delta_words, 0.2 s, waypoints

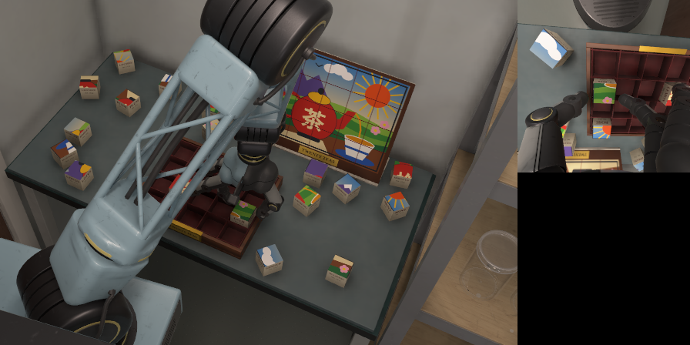R 39 1154 794, -4 100 1, -91 -4 41, 53, tips 0 -39 176, 30 117 164, 0 37 179, -30 117 164. Base. Camera 1242, 5 79 61, 100 -6 0

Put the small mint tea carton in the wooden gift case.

R right 34 up 15 away 5 tipnear 1 ccw 4 tipleft 1 open 4t500497500i500507494m500502500r500506494 B500500500
